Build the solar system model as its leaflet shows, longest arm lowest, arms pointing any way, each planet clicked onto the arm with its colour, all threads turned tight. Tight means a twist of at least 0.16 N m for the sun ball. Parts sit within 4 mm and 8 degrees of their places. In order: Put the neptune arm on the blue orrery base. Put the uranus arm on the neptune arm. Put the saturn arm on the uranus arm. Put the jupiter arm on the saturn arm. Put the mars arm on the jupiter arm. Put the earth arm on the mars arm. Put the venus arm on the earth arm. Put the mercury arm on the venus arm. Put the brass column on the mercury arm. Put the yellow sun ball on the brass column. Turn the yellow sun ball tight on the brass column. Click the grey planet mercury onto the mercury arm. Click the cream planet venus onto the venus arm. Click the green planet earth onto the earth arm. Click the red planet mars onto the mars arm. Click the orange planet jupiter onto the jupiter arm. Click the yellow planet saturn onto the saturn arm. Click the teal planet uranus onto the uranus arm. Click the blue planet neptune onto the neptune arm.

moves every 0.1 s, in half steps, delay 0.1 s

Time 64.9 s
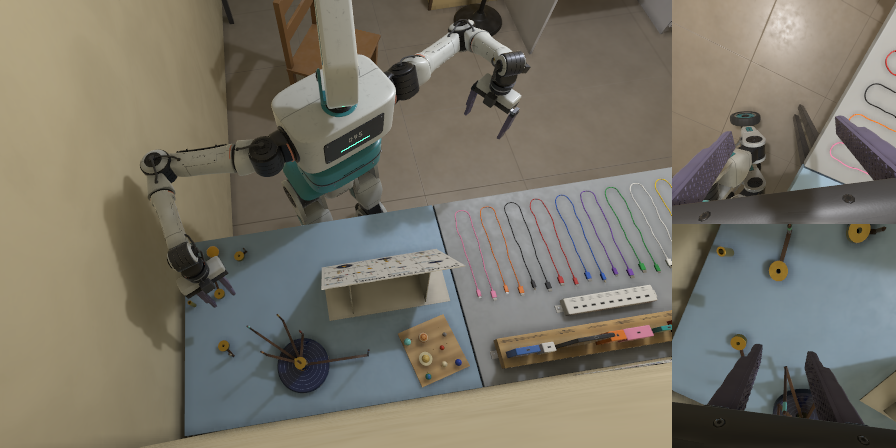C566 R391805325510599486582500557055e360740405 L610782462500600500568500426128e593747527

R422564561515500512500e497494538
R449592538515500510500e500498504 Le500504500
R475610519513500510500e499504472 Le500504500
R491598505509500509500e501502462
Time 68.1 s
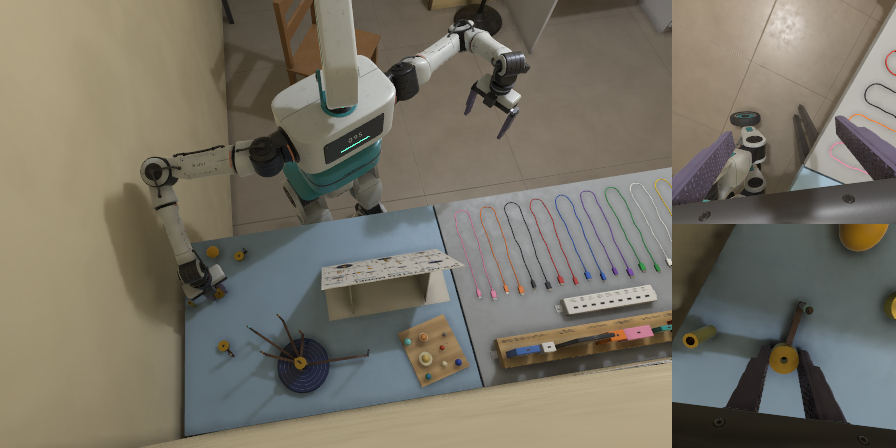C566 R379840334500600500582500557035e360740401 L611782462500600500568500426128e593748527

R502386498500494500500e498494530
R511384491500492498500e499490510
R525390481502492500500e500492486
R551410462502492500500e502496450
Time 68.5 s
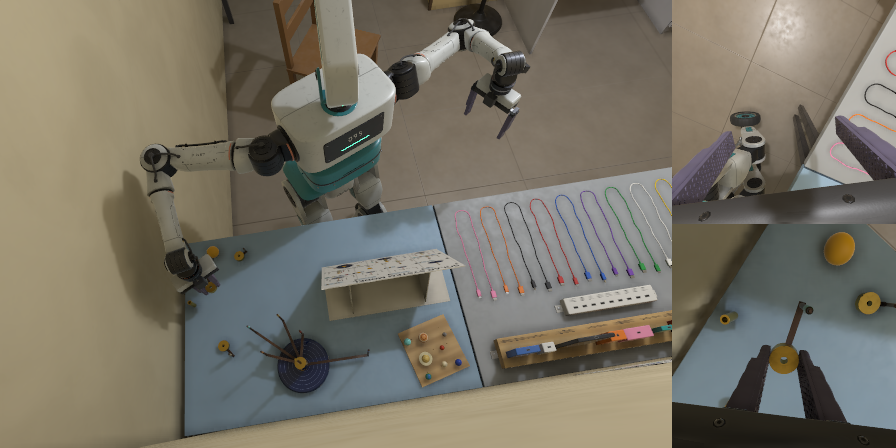C566 R380816333500600499579500561035e360738404 L611782462500600500568500427128e593747527

R574434443502490500500e508498418 Le500498502
R587458430502492500500e517500399
R594472427500492500500e527500395
R596476425498492500500e535500396
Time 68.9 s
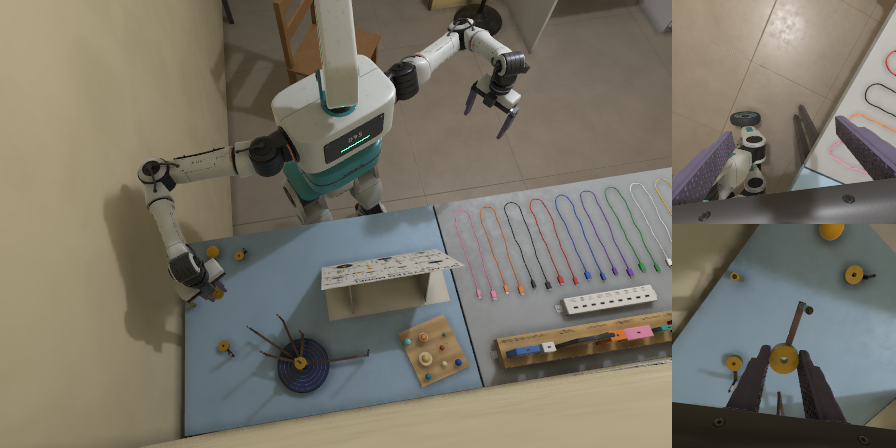C566 R397802320500600501575500566035e364738383 L611782462500600500568500426128e593746527

R596478427498492500500
R596476427498492498500
R594478427500494500500
R594478427498494500500
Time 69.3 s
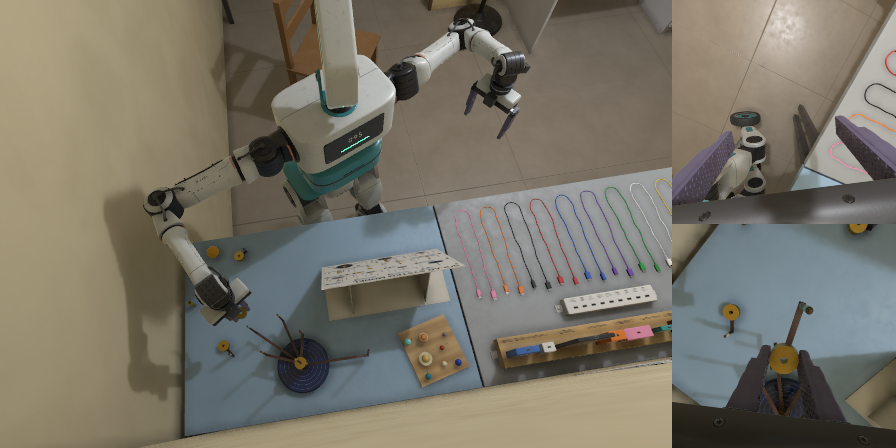C566 R418797304500600501571499571035e375738360 L611782462500600500568500426128e593746527

R594478427498492500500
R594478427498492500500e586492422
R594478427498492500500e593486429 Le500506500
R594478425498492500500
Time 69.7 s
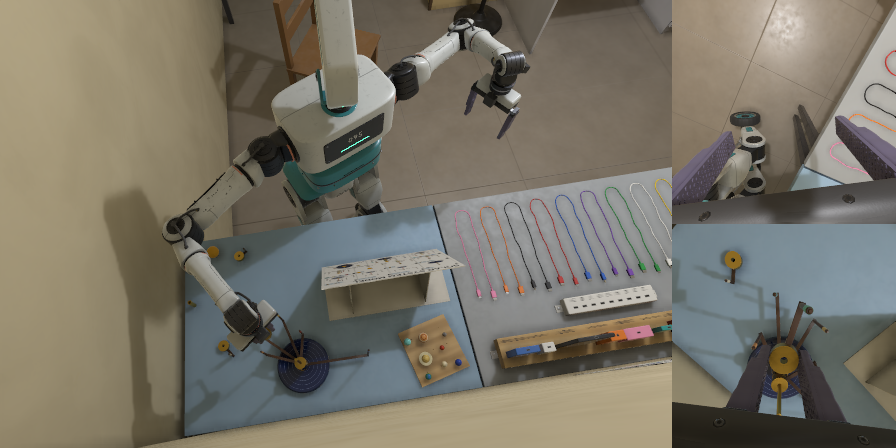C566 R439793287500600501567499574035e395737342 L611782462500600500568500426128e593747527

R587484430498492500500
R560510453496494500500
R529532475496496500500
R507526489
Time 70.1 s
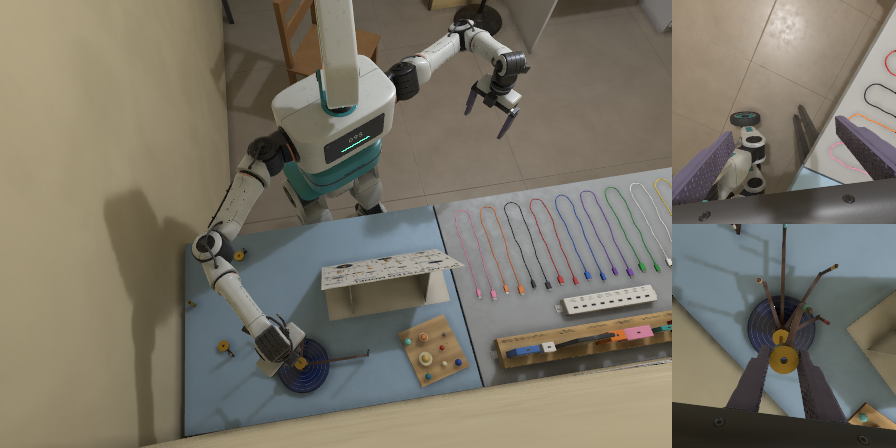C566 R455793275500600501563500578035e411736334 L611782462500600500568500426128e593747527

R498510498
hold
hold
R498508500
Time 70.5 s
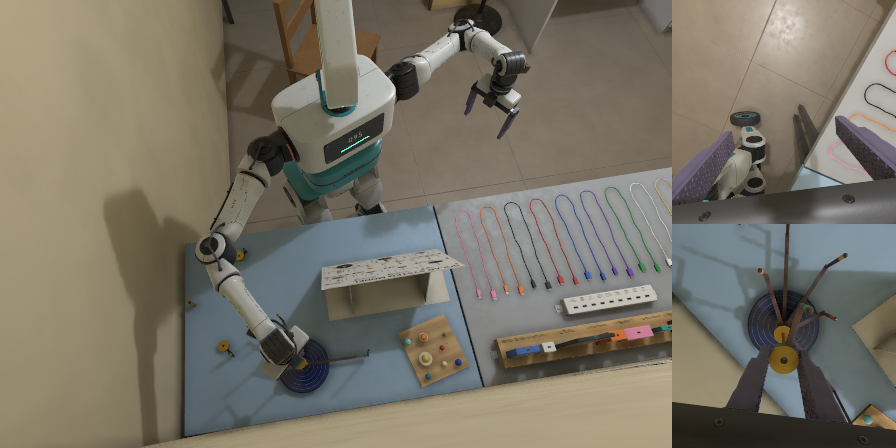C566 R456795274500600500563500578035e411737334 L611782462500600500568500426128e593747527

R498516498
R500518500
R500514500
R500508500
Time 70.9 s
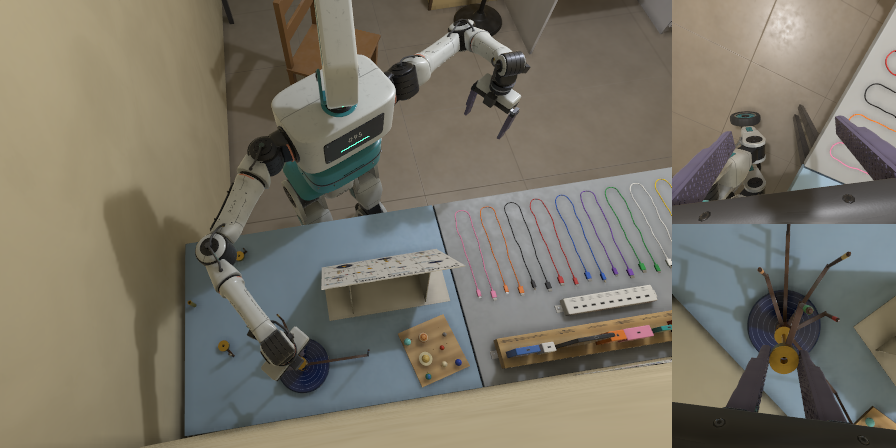C566 R456798274500600500563500578035e411738334 L611782462500600500568500426128e593747527

hold
hold
hold
R500524500
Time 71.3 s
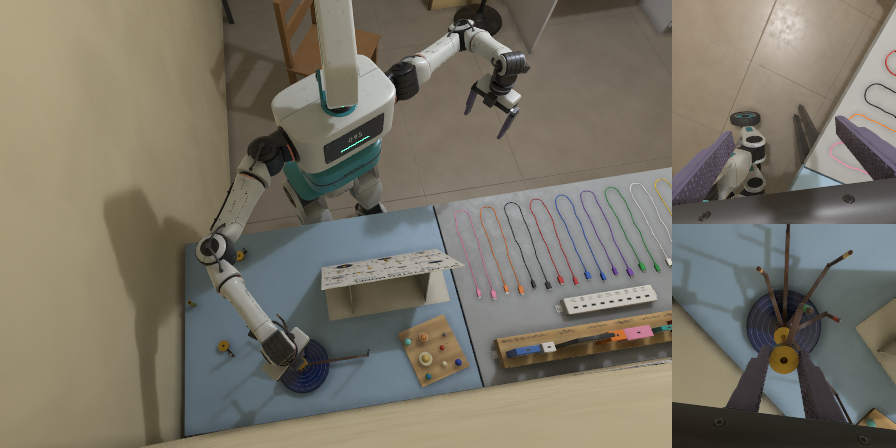C566 R456799274500600500563500578035e411738334 L611782462500600500568500426128e593747527

R500550500
R500568500
R500572500
R500564500
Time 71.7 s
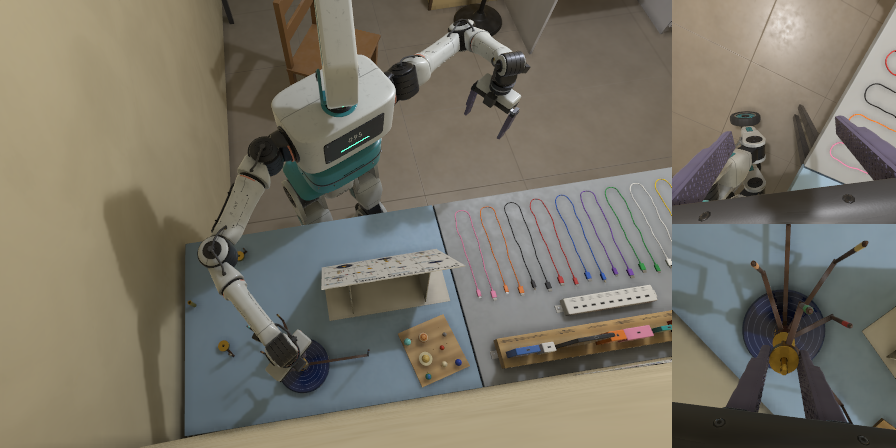C566 R456813274500600500563500578035e411743334 L611782462500600500568500426128e593747527

R500552500
R500540500
R500528500500500500517
R500514500
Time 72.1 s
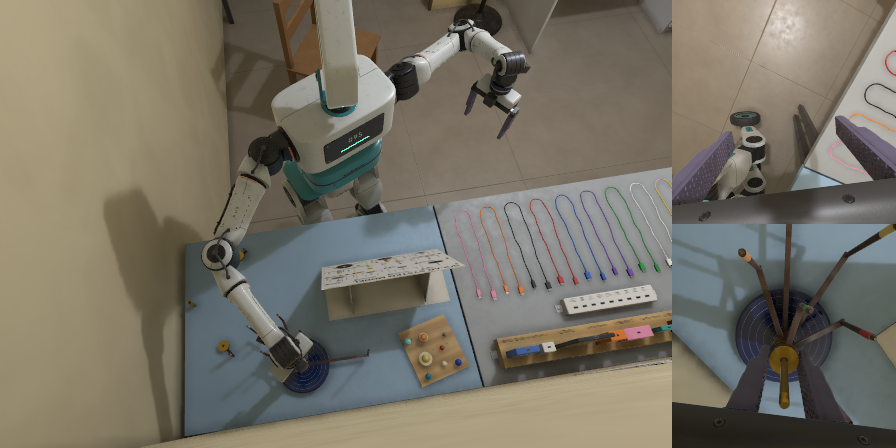C566 R456822274500600500563500578035e411747334 L611782462500600500568500426128e593747527

hold
hold
hold
hold
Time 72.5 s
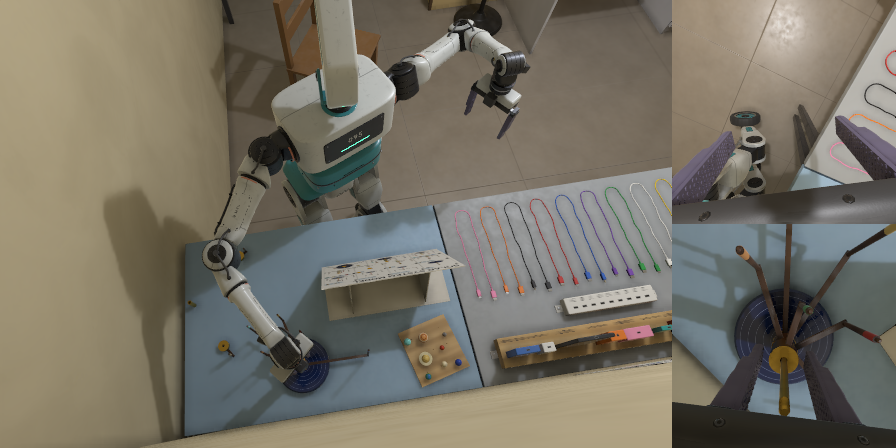C566 R456823274500600500562500578052e411747334 L611782462500600500568500426128e593747527

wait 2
R500468500
R500434498498500498503
R502406498497502496500
R498394500495506493500
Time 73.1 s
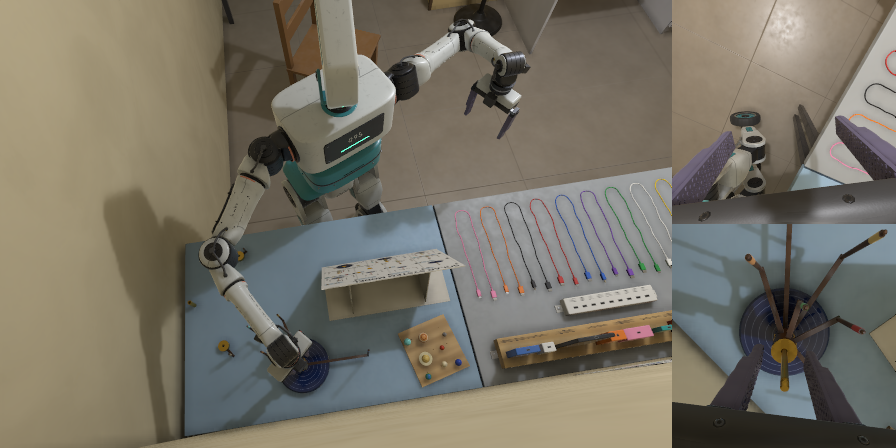C566 R456810274502600499563500578052e409743335 L611782462500600500568500426128e593747527

R475400505493508491500
R448422510491508489500
R421470516491508489500
R403516522493508491500
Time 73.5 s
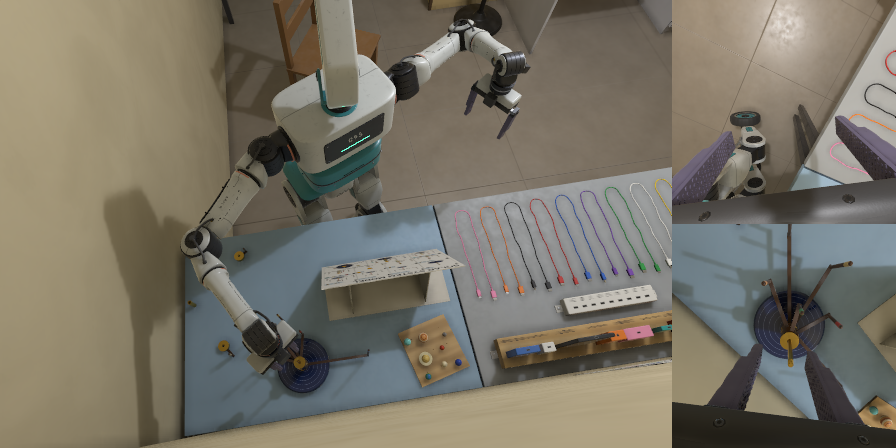C566 R445794276509599491568500574055e395739342 L611782462500600500568500426128e593747527

R394536523493506491500
R394536523493506491500
R394534525493506493500
R394536525493506493500
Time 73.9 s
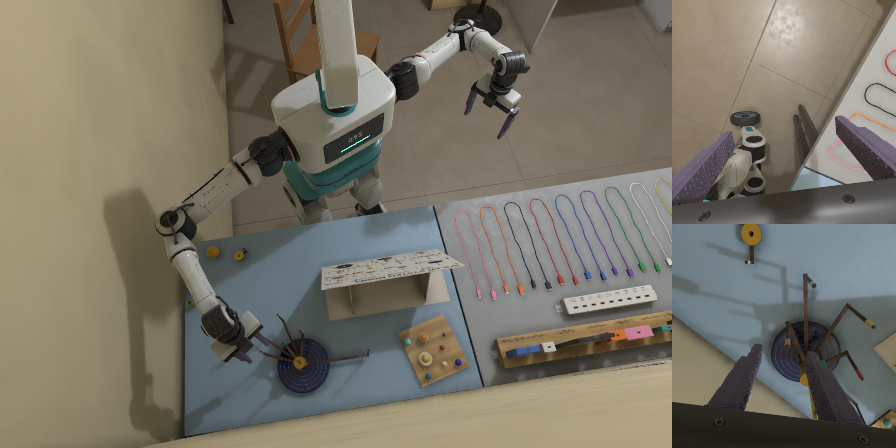C566 R422802281515598485571500570055e377739358 L611782462500600500568500426128e593747527

R394536523493506491500
R394536523493506491500e457492569
R397542521491508493500e466498564 Le500504498
R405552518491508493500
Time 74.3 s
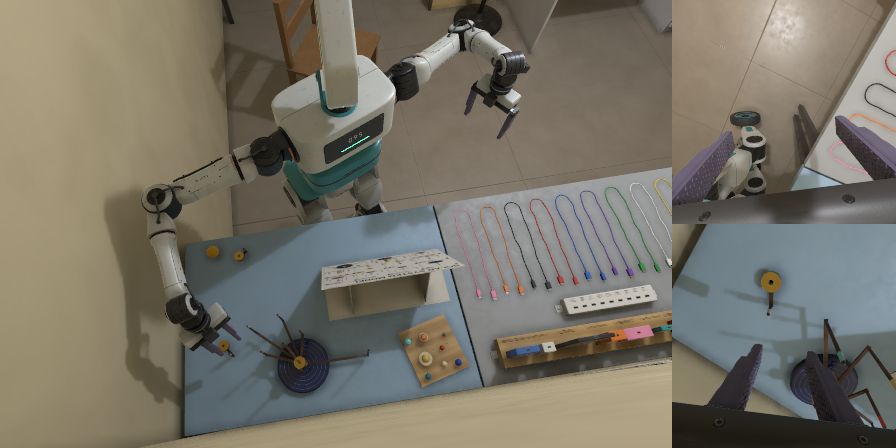C566 R398810287520595478575500566055e367737374 L611782462500600500568500426128e593748527

R436574514491508493500
R465596508493506493500
R486586500493504495500
R494564499494504497500
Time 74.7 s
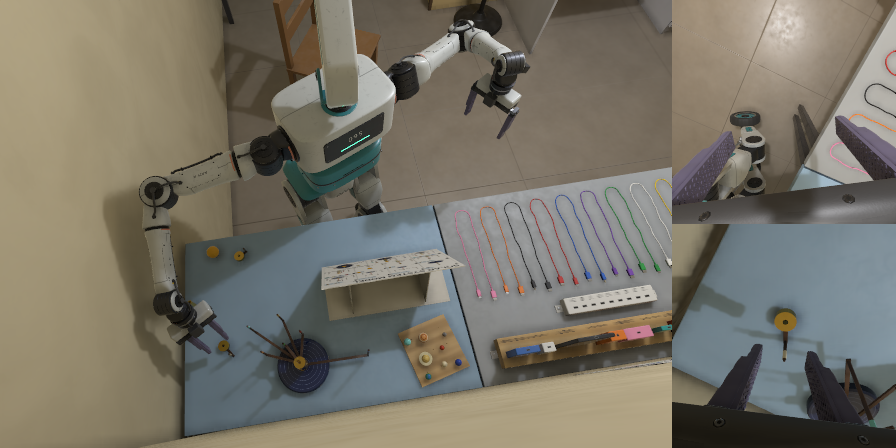C566 R388829289524593471578500563055e366737377 L611782462500600500568500426128e593748527

R500532500496504498500
R500510500
hold
hold
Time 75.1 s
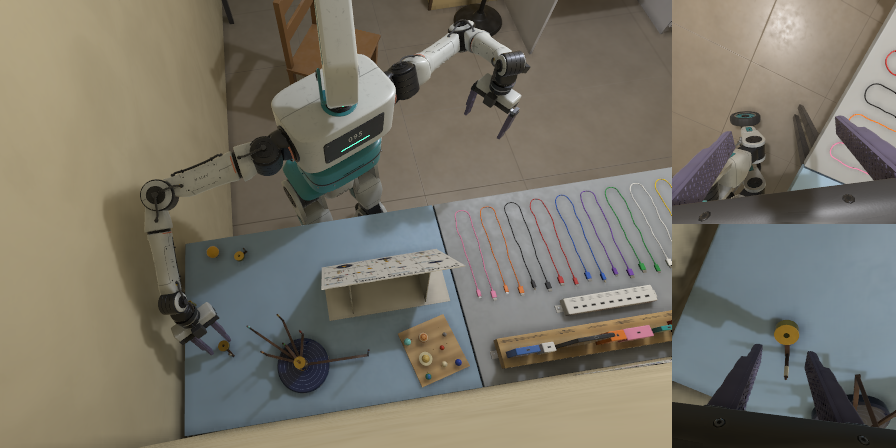C566 R388833289524592469579500562055e366737376 L611782462500600500568500426128e593748527

R502528500
R502554500
R502552500
R500536500
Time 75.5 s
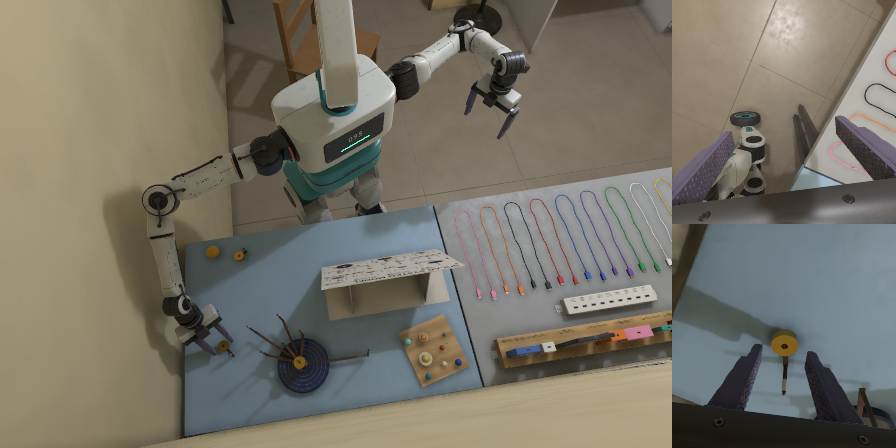C566 R389842289524592469579500562055e368738372 L611782462500600500568500426128e593748527

R500518500
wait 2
R500500500500500500460
R500500500500500500460
R500500500500500500460
hold
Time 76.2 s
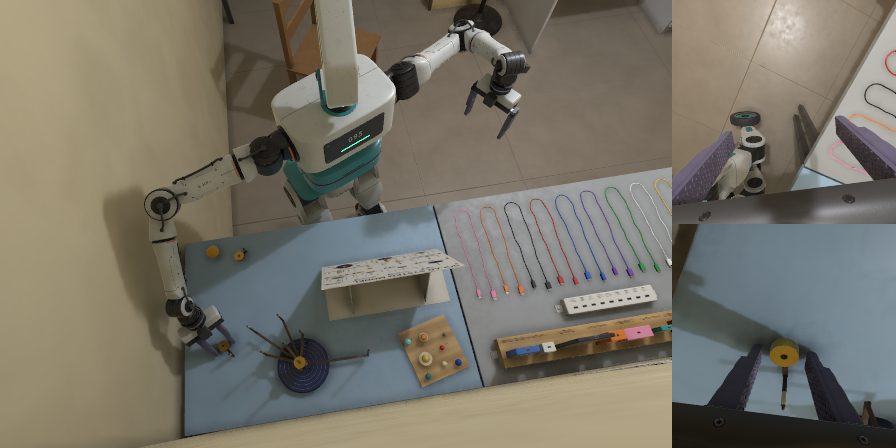C566 R389844289524592469579500562055e369739371 L611782462500600500568500426128e593748527

hold
R500500500500500500462
hold
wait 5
R500468500500496500500
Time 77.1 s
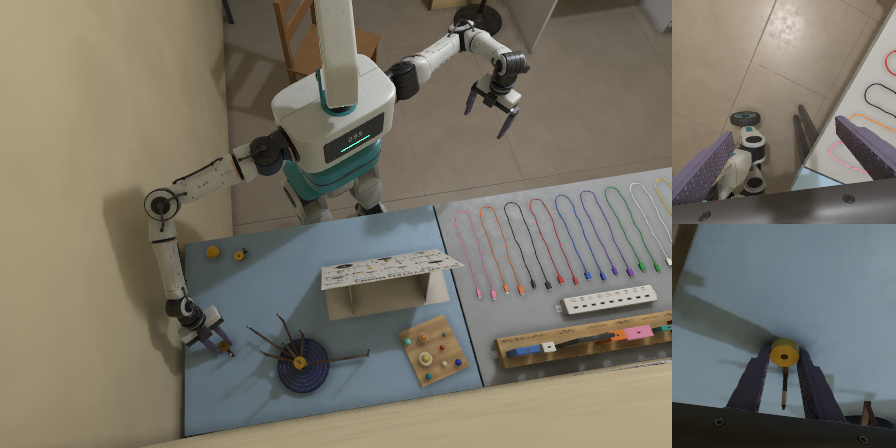C566 R389844289524592469579500562035e369739371 L611782462500600500568500426128e593748527

R504430500500494500500e484496534
R521406497500486500500e488496533
R541398491500476500500e494498515
R566402484500472500500
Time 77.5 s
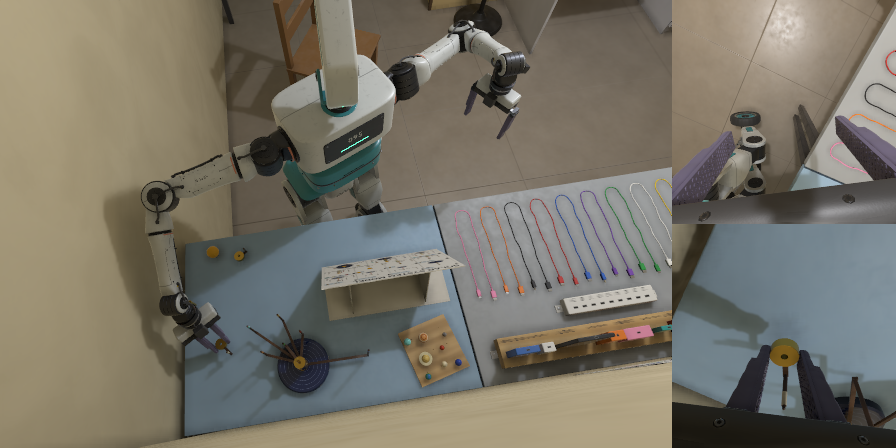C566 R392828288527592471573500568035e366738377 L611782462500600500568500426128e593748527

R585412482500474500500
R593418479500474500500
R593418479500474500500
R593418479500474498500
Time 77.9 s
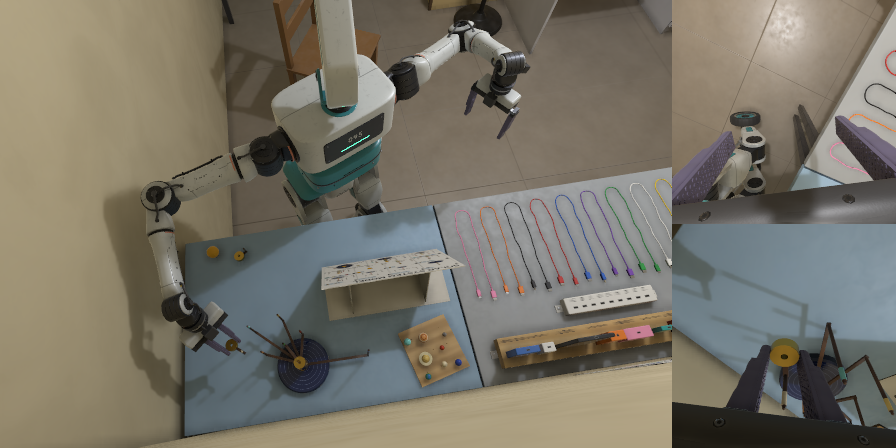C566 R410809284531592477558501582035e369738370 L611782462500600500568500426128e593748527

R593418479500474498500
R591418479500474500500
R591418481500472500500
R591418481500474500500
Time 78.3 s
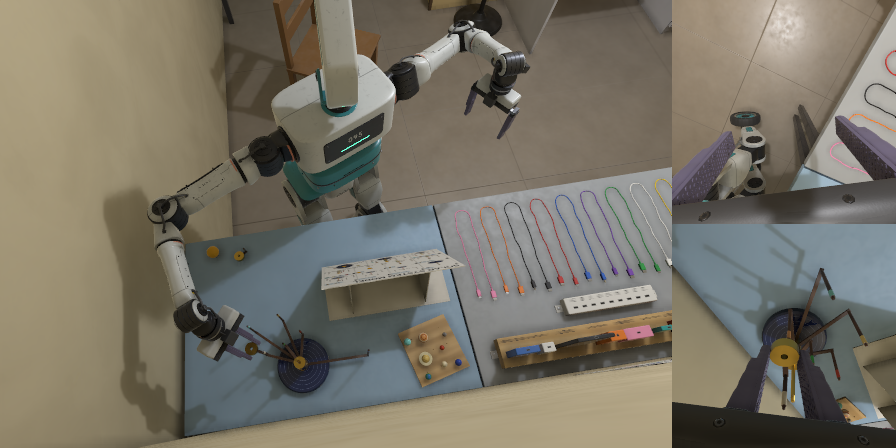C566 R431790279535592484540500592035e378738356 L611782462500600500568500426128e593748527

R591422479500474500500
R595436480500468500500e579476433
R593462481500464500500
R564526488498466500500
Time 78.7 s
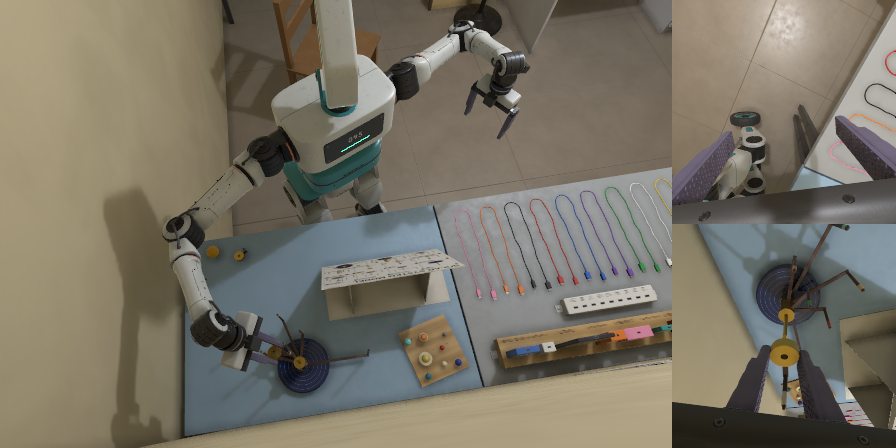C566 R451775275538592494517499598035e395733342 L611782462500600500568500426128e593748527

R529588496498468498500
R504596500498476498500
R498574502500484500500
R500538502500492500500
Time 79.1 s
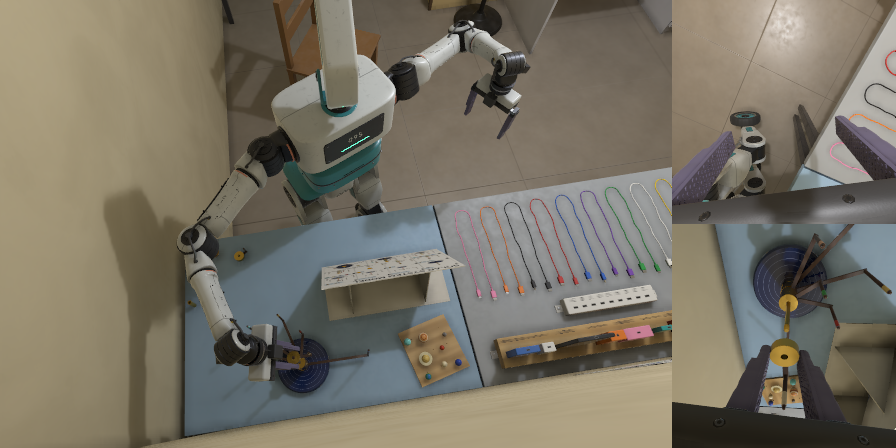C566 R457791274539592502496500600035e398739340 L610782462500600500568500426128e593748527

hold
R498500500
hold
hold
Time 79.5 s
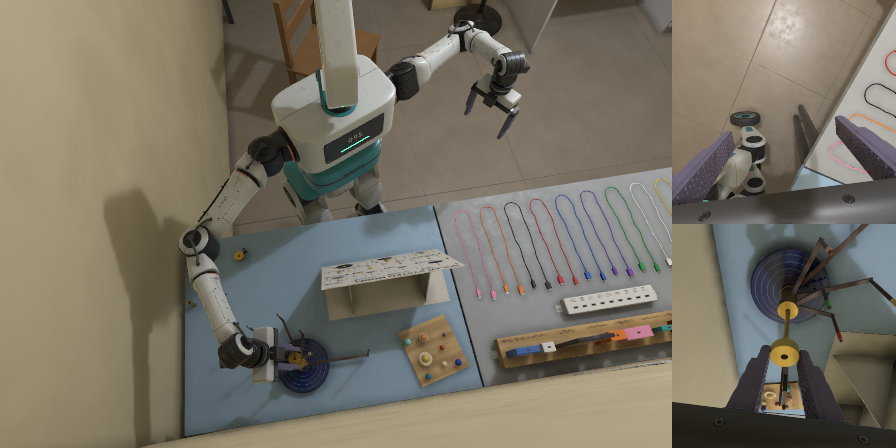C566 R457794274539592503494500600035e398739340 L611782462500600500568500426128e593748527

R500508500
R498516502
R498518502
R498514500
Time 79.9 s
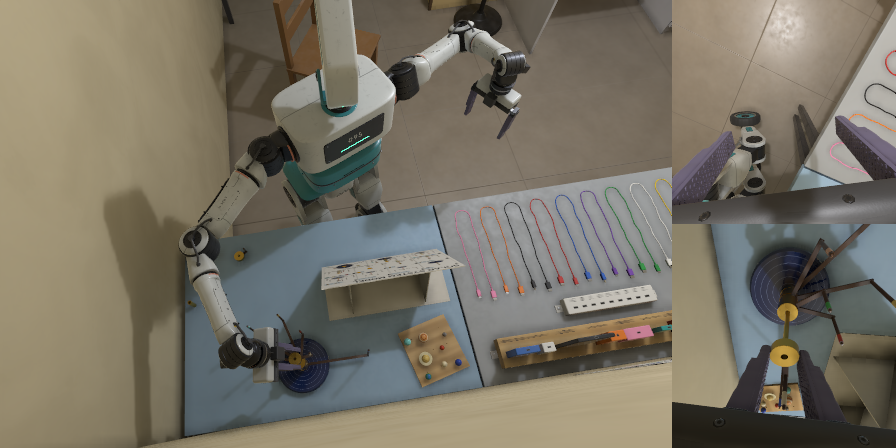C566 R457796274539592502494500600035e398740340 L611782462500600500568500426128e593748527

R500508500
hold
hold
hold
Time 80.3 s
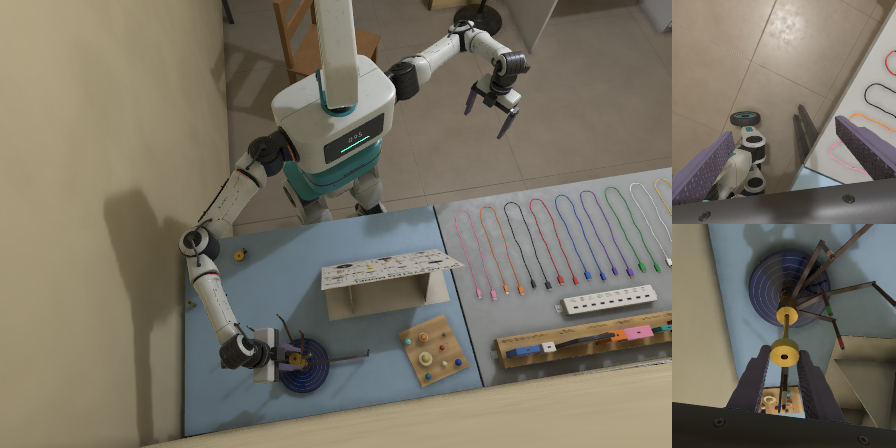C566 R457798274539592503494500600035e398740340 L611782462500600500568500426128e593748527

R500530500
R500562500
R500578500
R500574500
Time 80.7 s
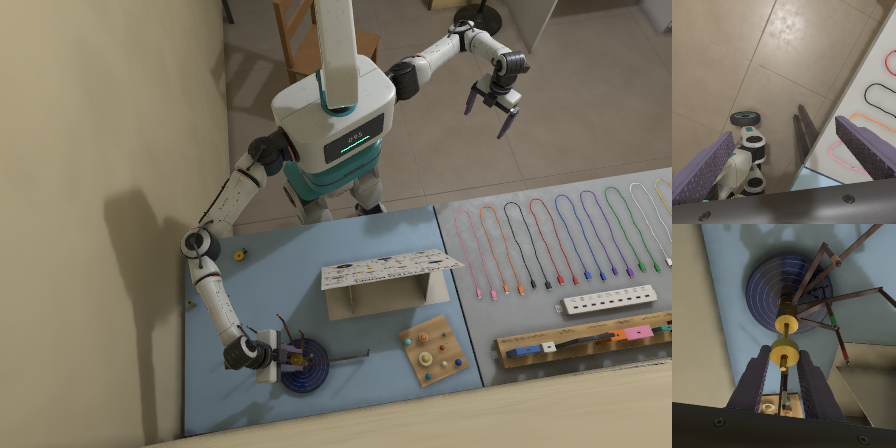C566 R457809274539592503494500600035e398744340 L611782462500600500568500426128e593748527

R500556500
R500536500500500500517
R498516502
R498504500
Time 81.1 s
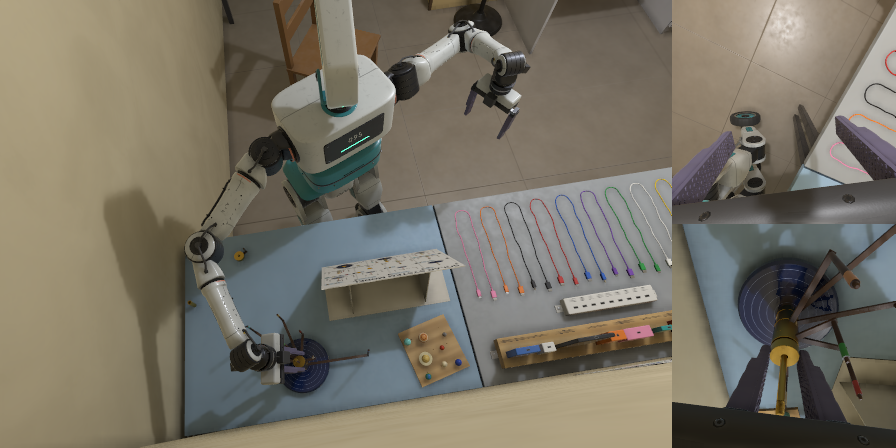C566 R457818274539592503494500600035e399747340 L611782462500600500568500426128e593748527

hold
R500500500
hold
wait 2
R488466501 L500474500e502466502
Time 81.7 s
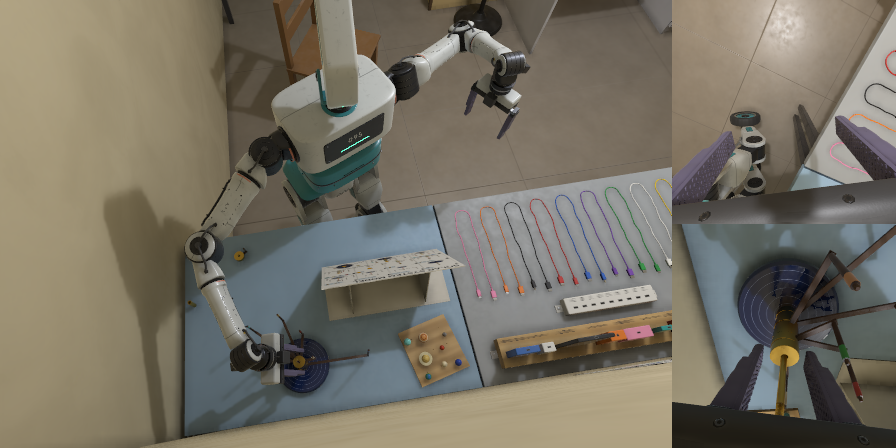C566 R457818274539592503494500600052e399747340 L611782462500600500568500426128e593748527

R476430499 L500448500e503444504
R479402505 L498442502
R489394523 L500452500
R492428564 L502472498
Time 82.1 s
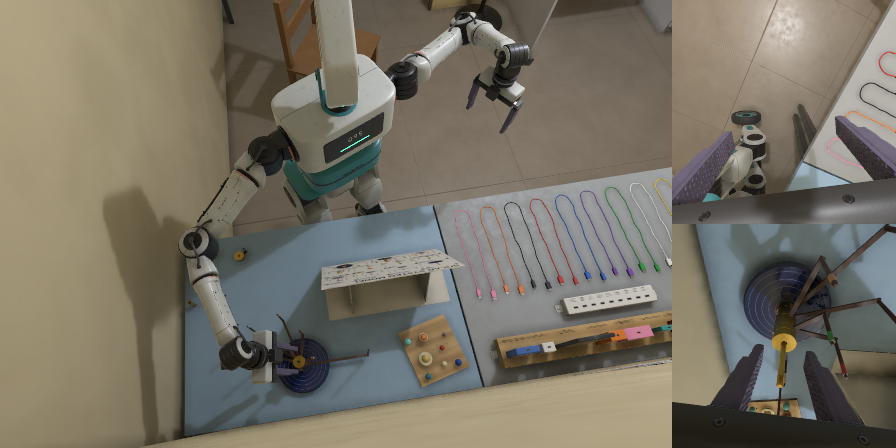C566 R453801275539592502494500600052e394741342 L610772462500600500568500426128e594738527

R491474604 Le495482505
R491498624
R490506628
R490512628
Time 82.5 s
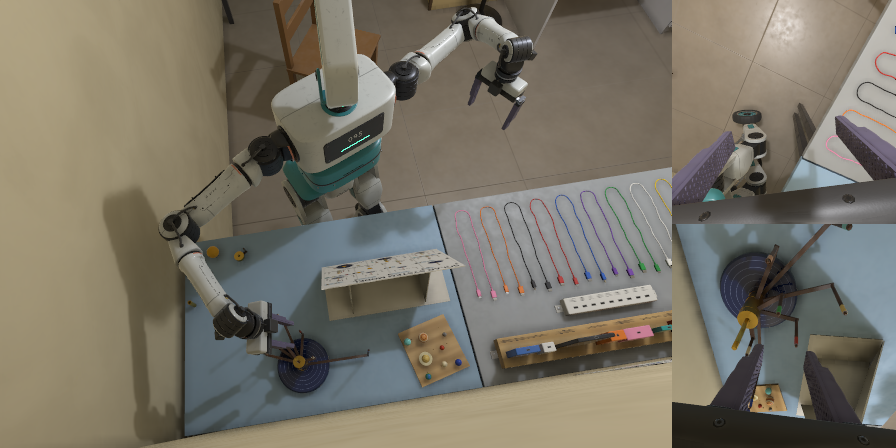C566 R451795298539592501494501600052e377738358 L611769462500600500568500426128e594736527

R492512630e441492581
R492512630e451498585 Le497496506
R492510630e457498587
R492510630
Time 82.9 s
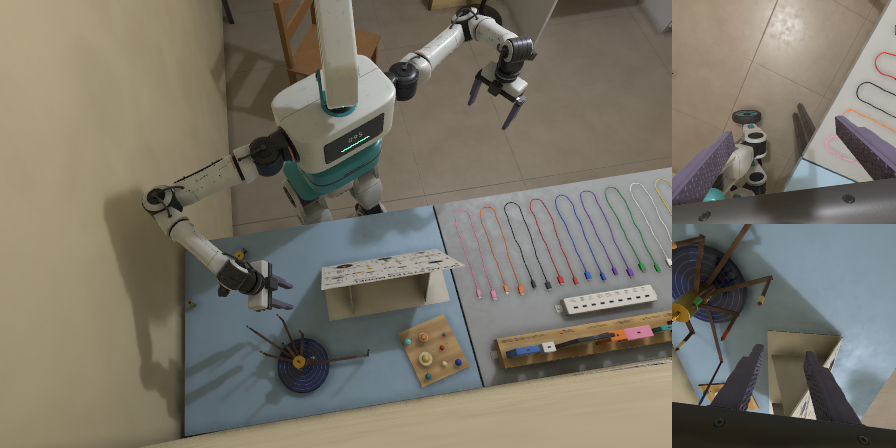C566 R450797326539592501494501600052e366737377 L611769462500600500568500426128e594735527

R491516622
R494532584
R499546544
R500534516
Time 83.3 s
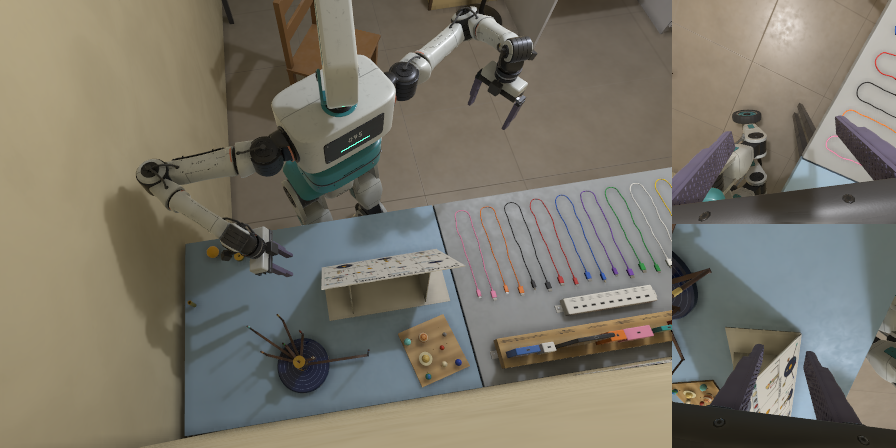C566 R448802347539592502494501600052e362734391 L611770462500600500568500426128e594736527

hold
R500500502500500500500
hold
hold
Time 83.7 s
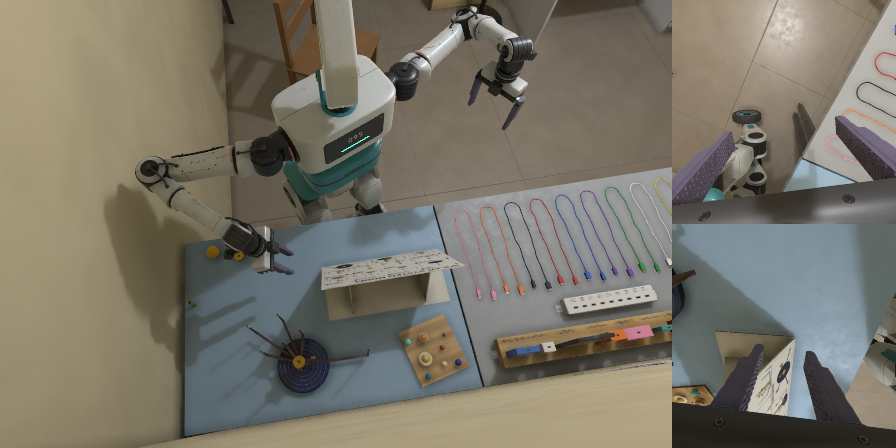C566 R448805349539592502494500600052e362734391 L611770462500600500568500426128e594736527

L500498500
R500490500e500496500 L500490500e500488502
R500474500e500480500 L500474500e498472502
R500464500e500468500 L500464500e500466500
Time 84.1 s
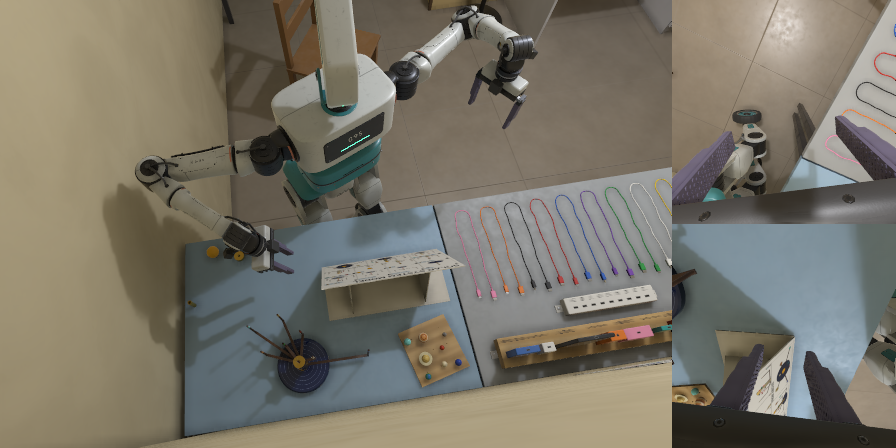C566 R448802349539592502494500600052e362732392 L611767462500600500568500426128e594733527

R500466500e500466500 L500464500e502468500
R500474500e500470498 L500476500e498472502
hold
hold
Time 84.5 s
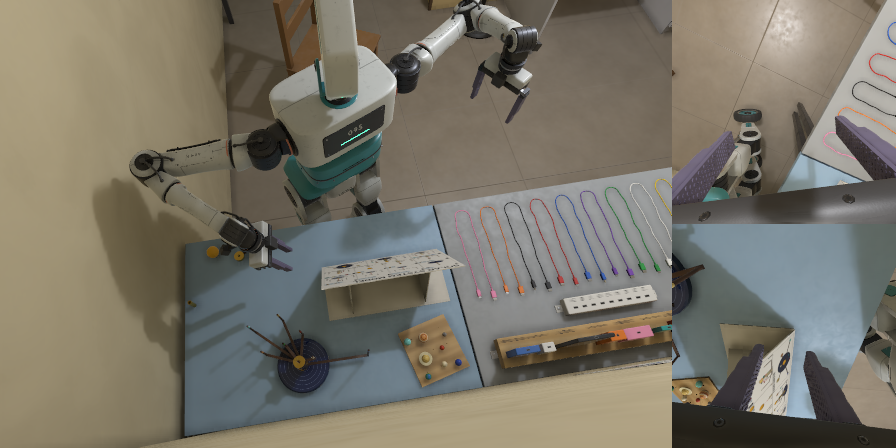C566 R448797349539592502494500600052e362726391 L611761462500600500568500426128e594727527

hold
hold
hold
B500500497
B500500492
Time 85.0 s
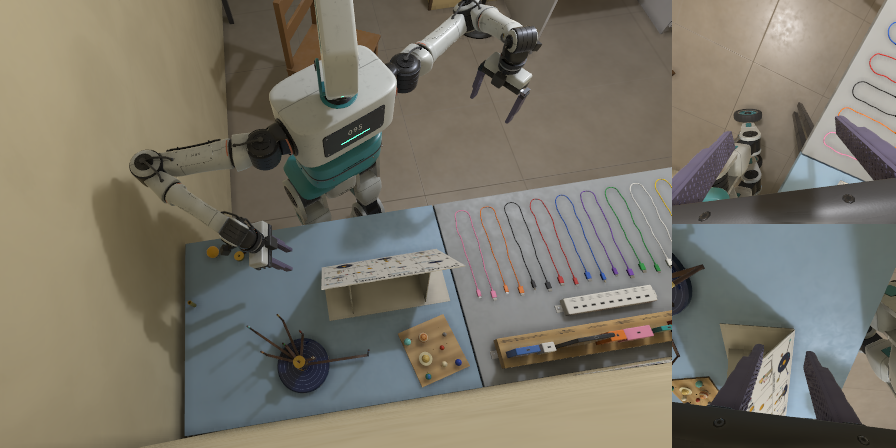C566 R448797349539592502494500600052e361727392 L611761462500600500568500426128e594727527

B499500485
B499500479
B499500472
L500500498 B499500466
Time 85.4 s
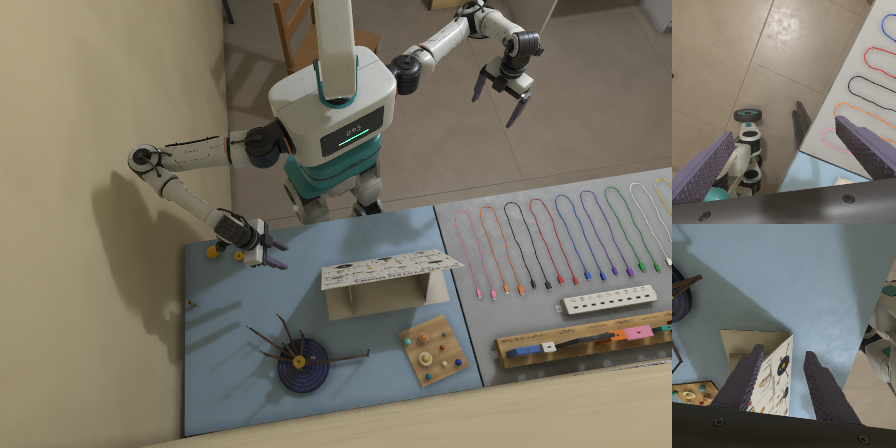C566 R442797351539592500499500600052e358727400 L611761455500600500564500423128e598727520

R498500500 B499500459
B498500454
B498500449
B498500444
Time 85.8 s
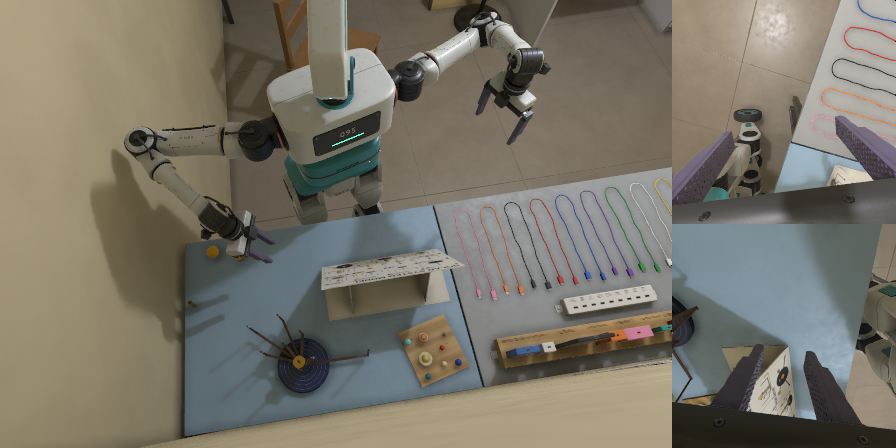C566 R429797358539592495512500599052e352727419 L610761438500600500553500415128e607727503

L500500498 B498500438
B498500434
B497500431
B497500427
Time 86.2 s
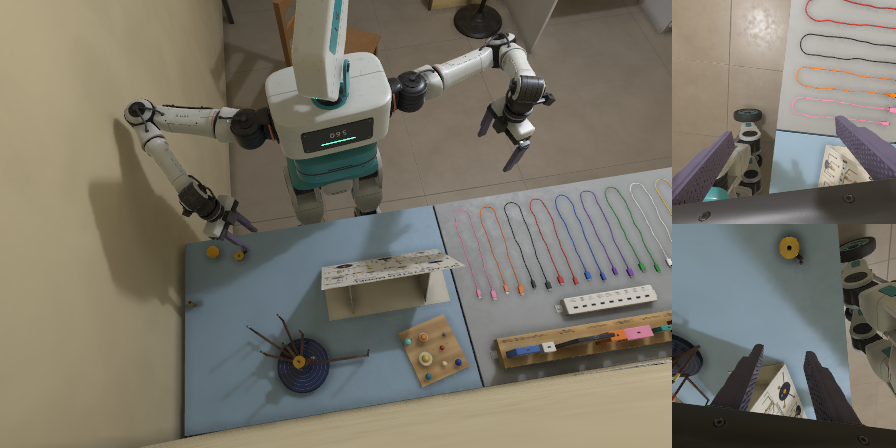C566 R412797370537592487532500595052e347727447 L605761414500600500535500407128e615727477

B497501424
B497501422
R500500500 L500500500 B497500420
B497500419
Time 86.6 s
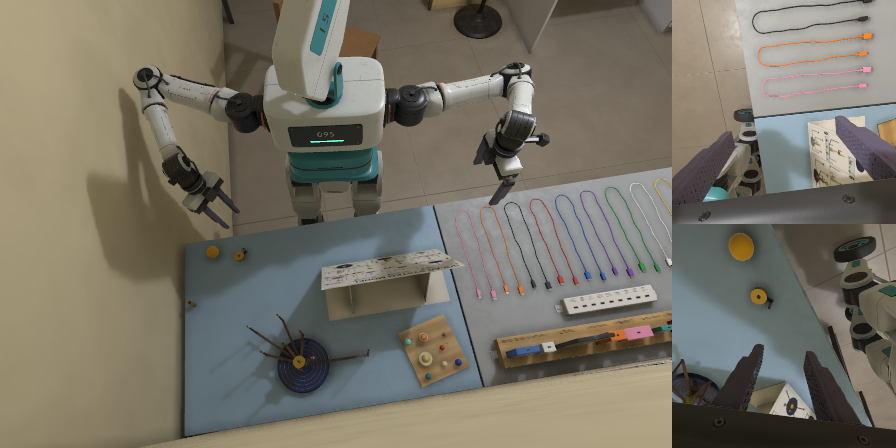C566 R395797390533592479553500585052e350727480 L593761387500600500512500401128e617727445

B497500418
B497500417
B497500418
B497501419
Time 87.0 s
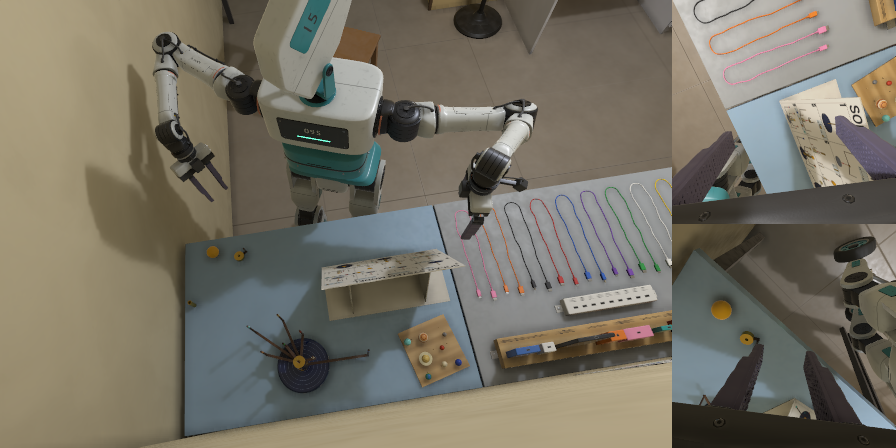C566 R381797416527592471573500568052e362727514 L572761362500600500487500401128e611727412

B498501420
B498500422
B497500424
B497500427
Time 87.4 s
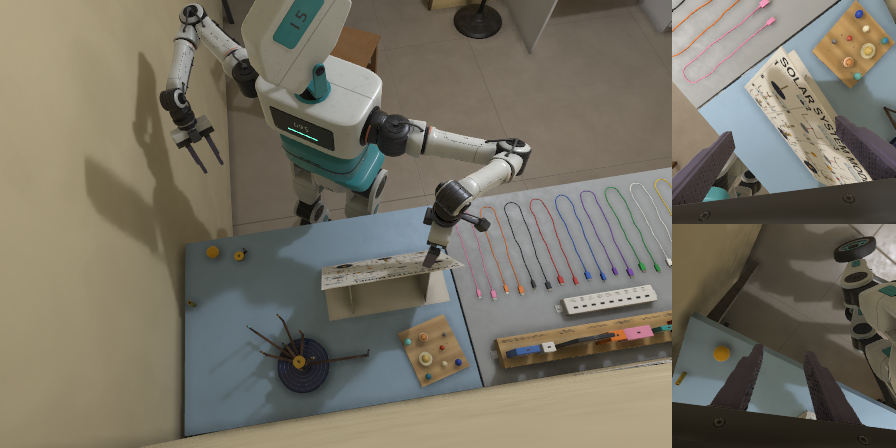C566 R376797442519592466587500548052e380727542 L547761344500600501463500407128e597727383

B497500431
B498500435
B498500439
B498500444
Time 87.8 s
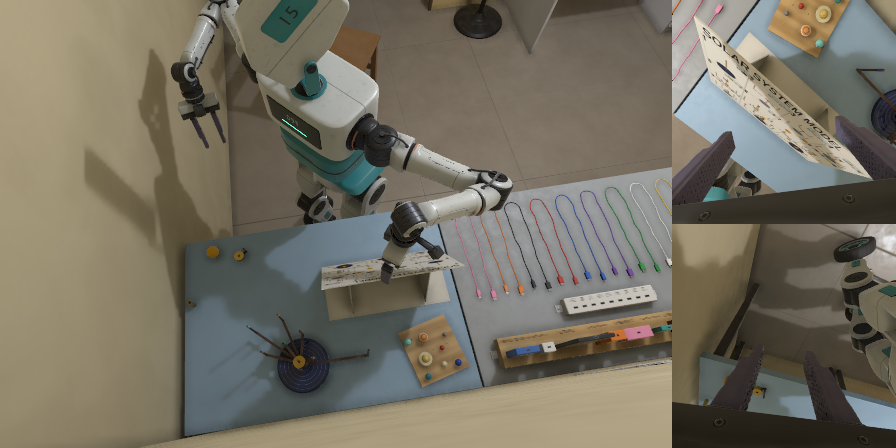C566 R376797466511592462596500529052e401727562 L523761333500600500444500417128e581727362

B498500449
B498500454
B499500460
L502500500 B499500466
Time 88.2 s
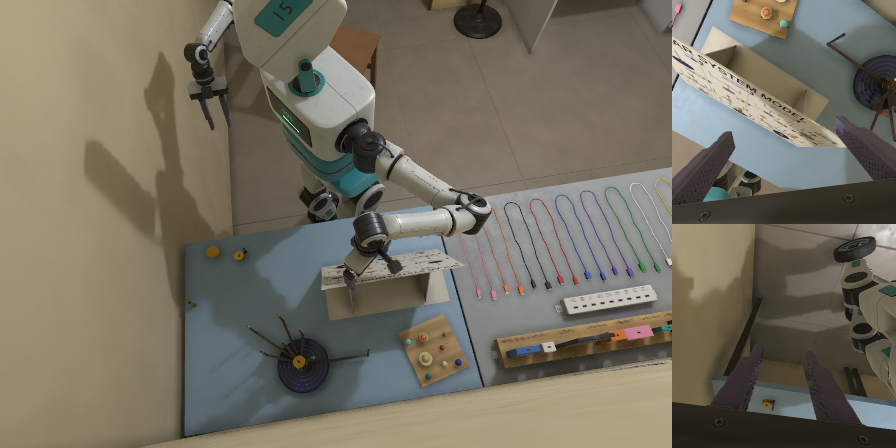C566 R379797483505592461599500514052e417727573 L504761329500600500432500427128e566727349

R500500498 B499500473
B499500479
B499500485
L502500500 B500500492
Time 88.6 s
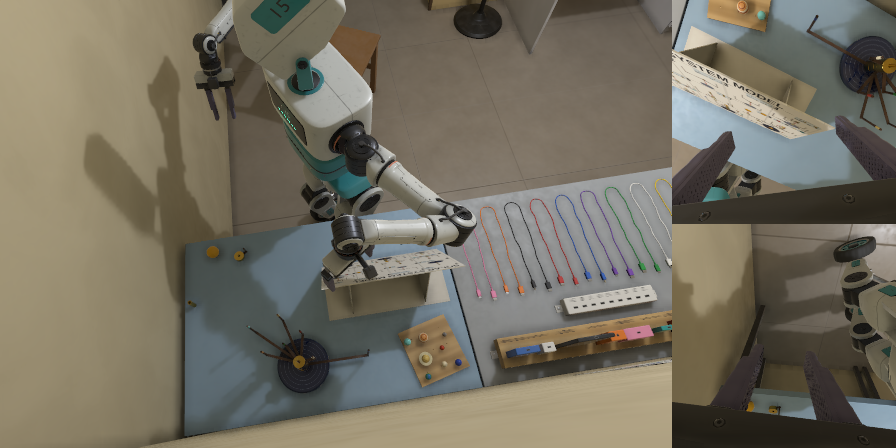C566 R382797491502592461600500506052e426727578 L495761328500600500426500432128e559727344

L502500500
hold
hold
hold
